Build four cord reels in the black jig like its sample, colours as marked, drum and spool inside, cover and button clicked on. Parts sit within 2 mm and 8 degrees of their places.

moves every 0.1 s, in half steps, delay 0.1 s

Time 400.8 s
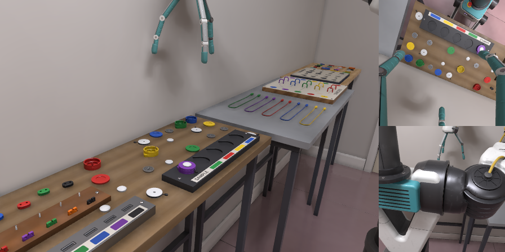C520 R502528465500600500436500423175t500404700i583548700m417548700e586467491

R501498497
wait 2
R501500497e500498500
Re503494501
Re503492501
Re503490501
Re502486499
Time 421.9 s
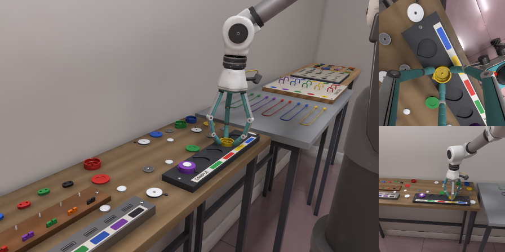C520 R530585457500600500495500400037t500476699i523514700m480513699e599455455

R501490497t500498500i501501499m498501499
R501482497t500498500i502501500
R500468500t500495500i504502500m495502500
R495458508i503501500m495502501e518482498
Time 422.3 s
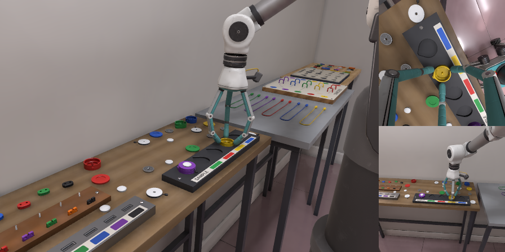C520 R530584457500600500495500400042t500473699i524515699m478514699e599455455

R482458535501500502500e501484502
R469464566t500498500
R457476592502500503500
R450486604502500503500
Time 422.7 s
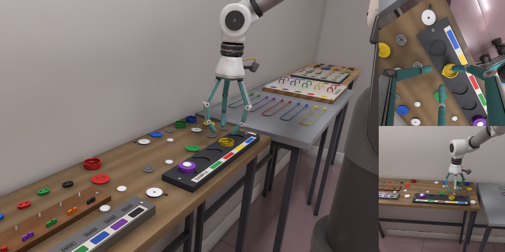C520 R527578464499600501495501400049t500469699i527516699m474515700e600452455

R451492608503500505500
R449494609
R450496611503500505500
R448496610
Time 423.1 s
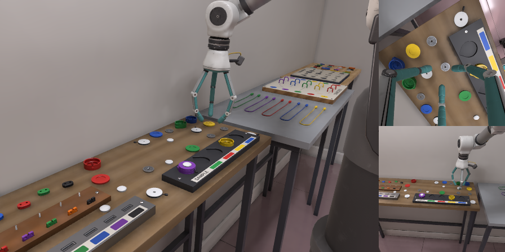C520 R519577482497600501495501400049t500468699i527516699m473515700e593454457

R449498609505500504500
R450498606505500504500
R458508594505500504500
R465518578
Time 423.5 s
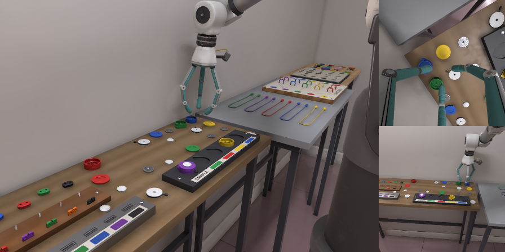C520 R510577501495600503495502400049t500468699i527516699m473515700e581458457

R478524547
R488522522
R496514505
hold
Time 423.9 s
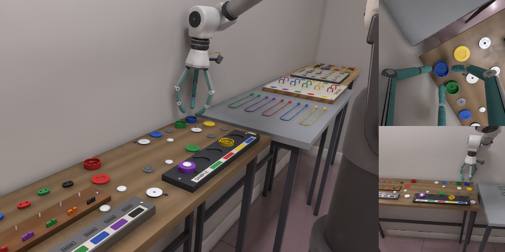C520 R507581509495600503495503400050t500468699i527516699m473515700e572464456

hold
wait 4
R502494496
hold
hold
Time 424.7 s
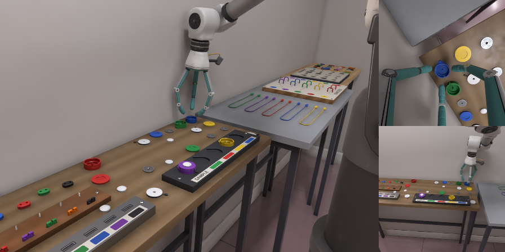C520 R506582509494600504495504400050t500468699i527516699m473515700e571464456

hold
R500506496
R500516496
R501526494
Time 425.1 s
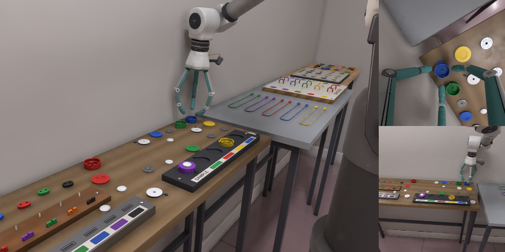C520 R506582509494600504495504400050t500468699i527516699m473515700e571464456

R500528496
R502522496
R502516496
hold
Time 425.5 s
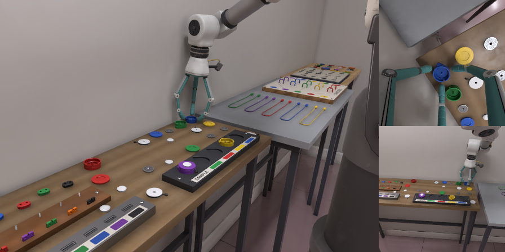C520 R507587509494600504495503400050t500468699i527516699m473515700e569468455

hold
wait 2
Rt500504501i496497500m504497500
hold
Rt500504500i496498500m504498500
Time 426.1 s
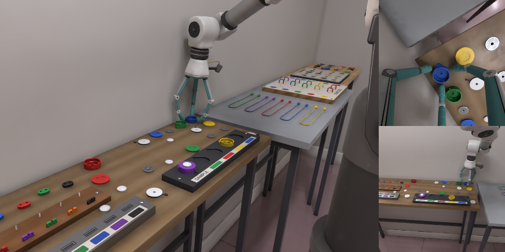C520 R507588509494600504495504400047t500469699i526515699m474515700e569469455

Rt500506500i496498500m505498500
Ri496498500m504498500
Rt500501500i499500500m501500500
Rt500505498i493496498m507496498
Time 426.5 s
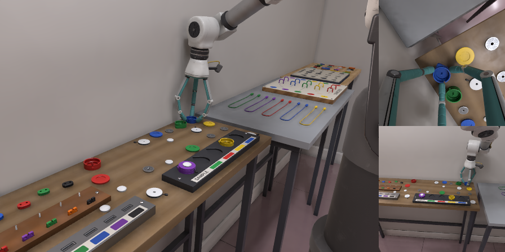C520 R507588509494600504495504400037t500475700i522513700m479513700e569469455

Rt500510496i487492495m513492495
Rt500514496i482489494m518489494
Rm518489494
R500494496
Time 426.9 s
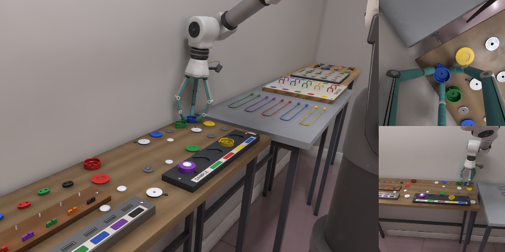C520 R507588509494600504495504400035t500476699i521512699m480512699e569469455

R501490497
R501484497
R502478496
R503470493500496500500
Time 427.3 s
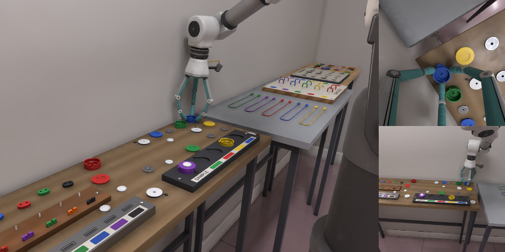C520 R506587509494600504495504400034t500476699i520512699m480512699e569468455

R506460491500490500500e513476506
R515450483502470499500
R528442465501446497500
R543446446500422496500
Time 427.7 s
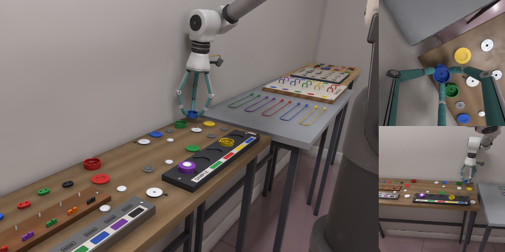C520 R507582508494600504501504400034t500476699i520512699m480512699e572464456

R559462429500406496500
R568480418500398496500
R574492409500396496500
R576496408500396496500
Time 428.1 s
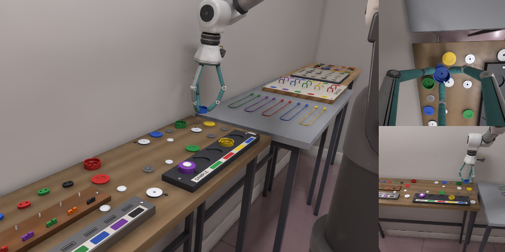C520 R516576499495600502547504412034t500476699i520512699m480512699e585457457

R578496407500396496500
R579498406499394498500
R579498406497394499500
R572506413497400499500
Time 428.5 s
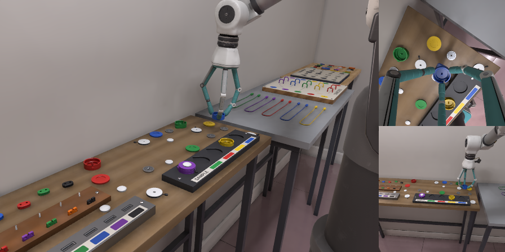C520 R528576484497600500589503454034t500476699i520512699m480512699e600454455

R559518426497412499500
R540526448497432499500t500512497i483491494m518491494
R523528469499458498500
R509520485499480498500
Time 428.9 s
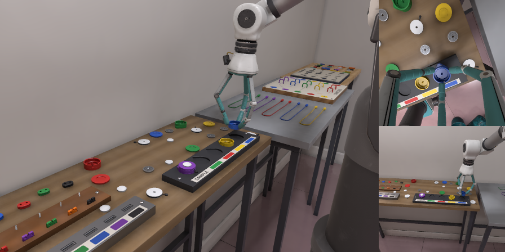C520 R539578471498600498600502504034t500476699i520512699m480512699e609453452

hold
hold
hold
R501498497
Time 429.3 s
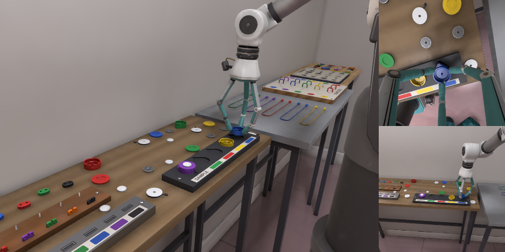C520 R540581470499600497599502512034t500476699i520512699m480512699e609453452

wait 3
Re497496502
R501498497
hold
hold
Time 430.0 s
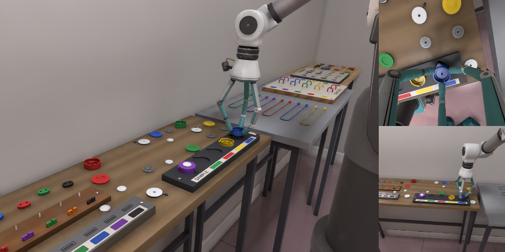C520 R540581470499600497599502512034t500476699i520512699m480512699e608453452

hold
hold
R499504498500498500500
R497510499
R499514498
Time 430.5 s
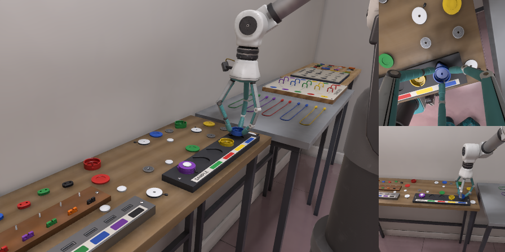C520 R540582470499600497599502513034t500476699i520512699m480512699e608453452

R500514500
R501512497
R501508497
hold
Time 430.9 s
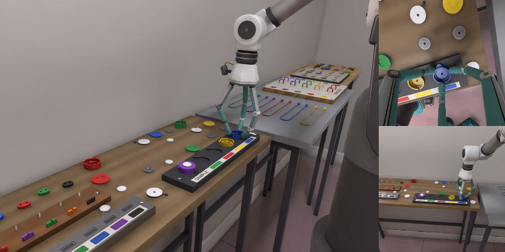C520 R540585470499600497599502513034t500477699i520512699m480512699e607454453

R501502497i482491494m519490493
hold
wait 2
R501494497t500506499i491496498m509495498
R501492497t500501500i499500500m500500501
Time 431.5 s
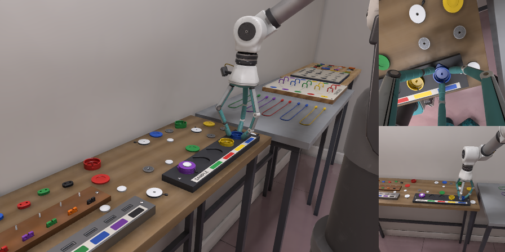C520 R540585470499600497599502513034t500477699i520512699m480512699e606454453

Rt500499500i501500500m499501500
R500492496t500498500i501500500
R500488496t500498500i502501500m499501499
R500482496t500498500m498501500
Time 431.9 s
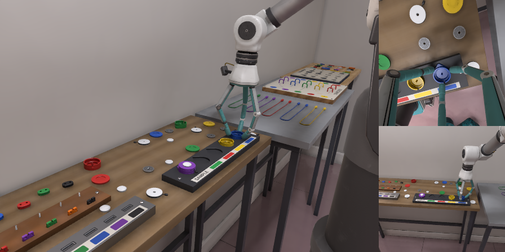C520 R540585470499600497599502513038t500474699i522513699m478513700e606454453

R499470498501506502500t500496500i504502500m495502500
R491460501501518502500t500496500i504502500m496502500
R465460513503542501500
R434466526503568501500
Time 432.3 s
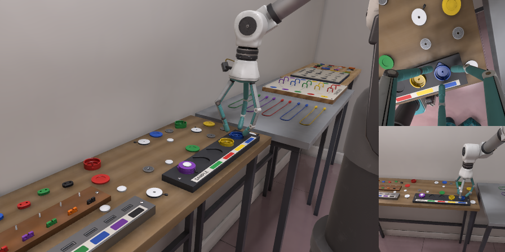C520 R539581471498600497599502510047t500470699i526515699m474515699e608453452

R407478537503586501500t500499500
R395488544501598502500e414512522
R389492546501602502500
R387494547502604503500
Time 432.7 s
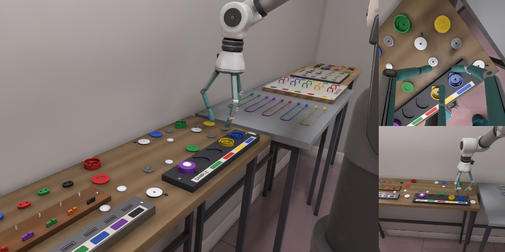C520 R527577476497600499595503468050t500469699i527516700m473516699e600454455

R386496545502604503500
R392500544502604506500
R407512537502594506500
R428522528502580506500
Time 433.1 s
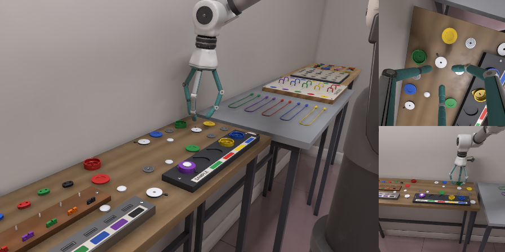C520 R508577485495600502560504420050t500469699i527516700m473516699e583457457

R454528518502552503500
R477524508501528502500
R493516500
hold
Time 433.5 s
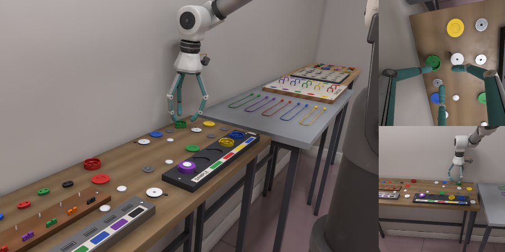C520 R498581489495600504529505404050t500469699i527516700m473516699e573461457

R501500497
hold
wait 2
R502498496t500505500i496497500m504497500
R502502496t500510500
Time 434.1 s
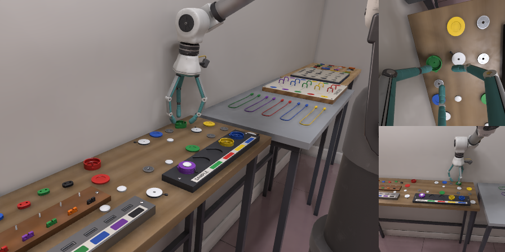C520 R498583489494600504527505404050t500469699i527516700m473516699e572462457

R503504498t500504500i496497500m504498500
R502506499t500504500i496498500m504498500
R501508497i496498500m504498500
R500512496t500510497i488493496m512493496
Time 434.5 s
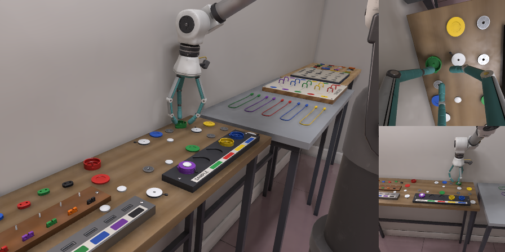C520 R498584489494600504527505404037t500476699i522512699m478513699e572462457

R500514496t500501500i499499500m501499500
R501514497t500508498i490494497m510494497
R501512497t500496502i504503502m496503502
R501510494
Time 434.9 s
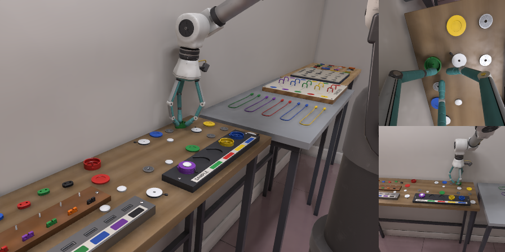C520 R498586489494600504527505404021t500482698i514508698m486508698e571464456

R502506489
R504502481e500498500
R506498472
R506496465m499500500
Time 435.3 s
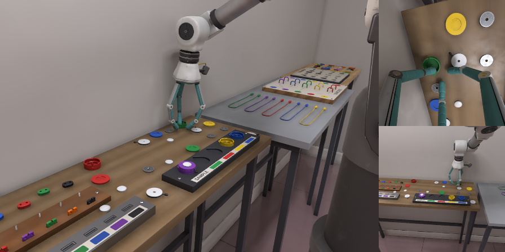C520 R499588488494600504528505404029t500479700i518511699m482511699e571465456

R506498465
R506494470
R505484478
R504476488
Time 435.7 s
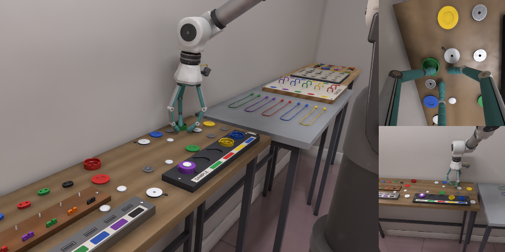C520 R499588483494600504528505404030t500479700i518511699m481511699e572463457

R503478493
hold
hold
hold
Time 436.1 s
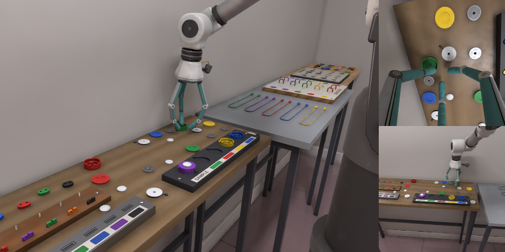C520 R500585482494600504527505404030t500479700i518511699m481511699e574461457

hold
R504488495501494502500t500494500i506503500m495503500
R506482491503484501500t500490500i509505500m491505500
R511478491504460500500
R512480490505436497500m496502500
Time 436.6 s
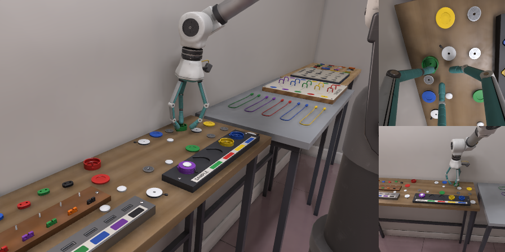C520 R500584482494600504530506405042t500472700i523514699m477514699e575460457

R511480491505412497500
R509480492508396497500
R508480495509386496500
R509480496509382496500e517488501
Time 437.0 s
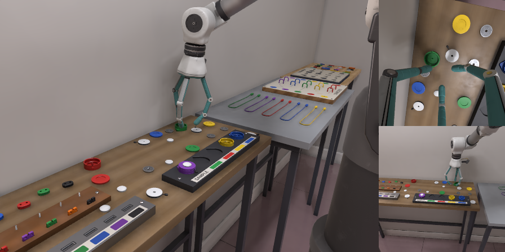C520 R502581481493600504567508427050t500469700i527516699m473516699e578459457

R506480498509380496500
R506480501511382495500
R503482505511382495500
R504486507511382495500
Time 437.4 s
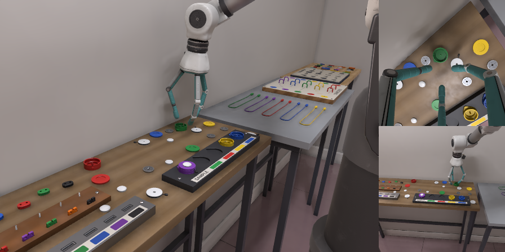C520 R503579481492600505598509485050t500469700i527516699m473516699e581457458

R502488511511380495500
R499492513513380494500
R498496516514380496500e500502500
R498498516514382496500e496502500
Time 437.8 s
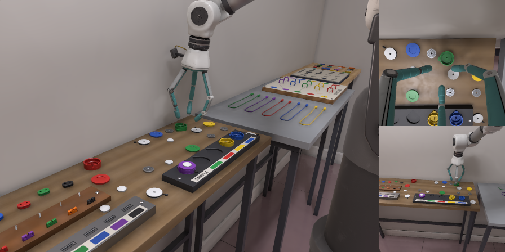C520 R503577483491599506586505550050t500469700i527516699m473516699e582457457

R498500516513382494500
R495502515515382493500
R494506513515380493500
R493510512515384493500
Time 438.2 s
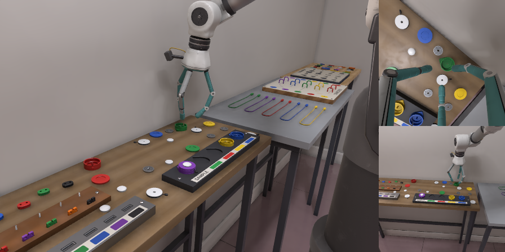C520 R502577486490599507537497593050t500469700i527516699m473516699e582457458

R492512510513398494500
R489512509509418496500
R488514508506448498500
R487512506
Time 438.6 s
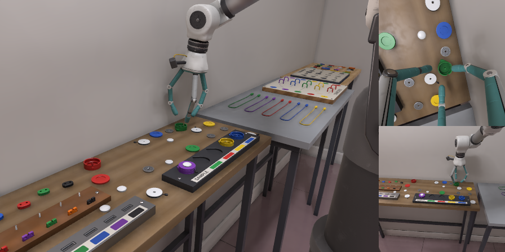C520 R501580489489599508478490597050t500469700i527516699m473516699e580459457

R489508502
hold
R499500498
R501498497502500499500
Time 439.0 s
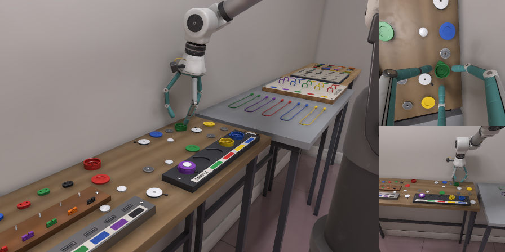C520 R499582490488599507467489594050t500469700i527516699m473516699e578461457

hold
hold
hold
R499506498500492500500
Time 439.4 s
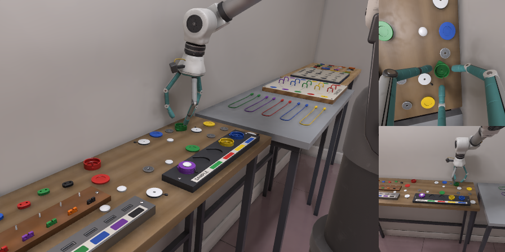C520 R499582490488599508467489594050t500469700i527516699m473516699e578461457

R494518499502486499500
R494528499502486499500
R496528498
R501522497
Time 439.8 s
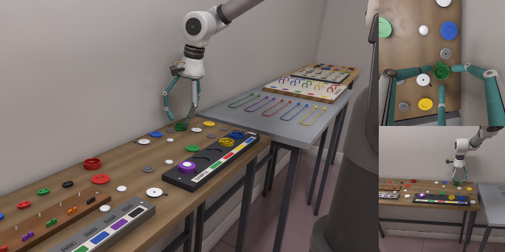C520 R498585490488599508461488592050t500469700i527516699m473516699e576463457

R501516497
hold
hold
R501498497
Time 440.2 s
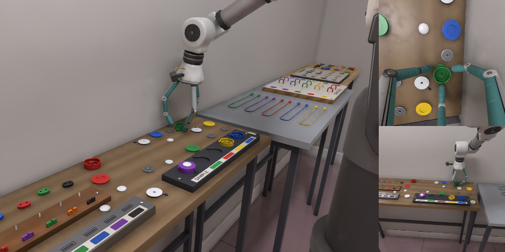C520 R498588490488599508460488591050t500469700i527516699m473516699e575465456

hold
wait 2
Rt500503500i498499500m502499500
Rt500505500i496497500m504498500
Rt500505500m504498500
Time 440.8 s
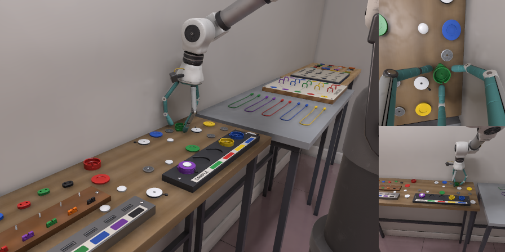C520 R498588490488599508460488591047t500471700i526515699m474515699e575465456

Rt500505500i496498500m504498500
Rt500505500i496498500m504498500
Rt500505500i496498500m504498500
Rt500502499i497498499m503498499
Rt500507498i490494497m509494497
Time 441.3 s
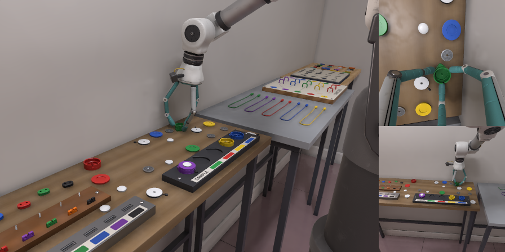C520 R498588490488599508460488591037t500476700i522513700m478513700e575465456

Rt500512496i484490494m516490494
Rt500514496i482490494m517490494
hold
R500492496
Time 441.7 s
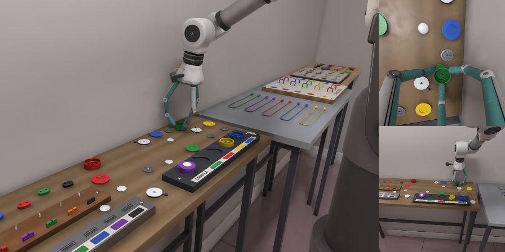C520 R498588490488599508460488591034t500478699i521512699m479512699e575465456

R500488496
R501482497
R502476496
R502464496500506500500e509480503
